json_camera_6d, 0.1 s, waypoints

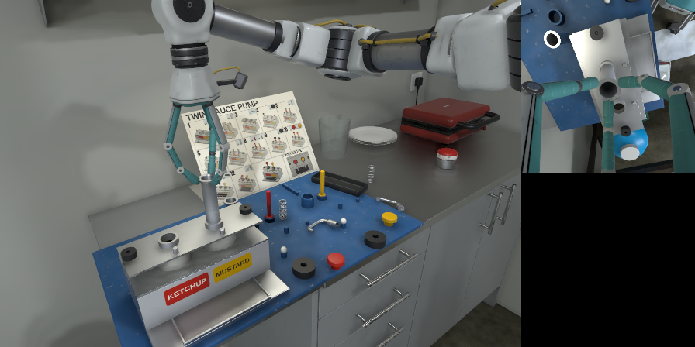R -102 6 637, 6 90 43, -22 44 -87, 29, tips 0 -21 199, 18 11 199, -17 10 199. Base. Camera 525, -6 -90 -43
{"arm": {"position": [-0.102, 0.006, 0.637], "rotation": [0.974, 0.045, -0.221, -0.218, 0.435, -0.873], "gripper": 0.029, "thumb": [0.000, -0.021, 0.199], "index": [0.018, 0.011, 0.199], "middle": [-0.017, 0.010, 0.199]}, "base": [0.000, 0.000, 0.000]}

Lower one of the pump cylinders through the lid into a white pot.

{"arm": {"position": [-0.100, 0.019, 0.644], "rotation": [0.973, 0.056, -0.225, -0.227, 0.432, -0.873], "gripper": 0.015, "thumb": [0.000, -0.010, 0.196], "index": [0.004, 0.002, 0.194], "middle": [-0.003, 0.002, 0.193]}, "base": [0.000, 0.000, 0.001]}
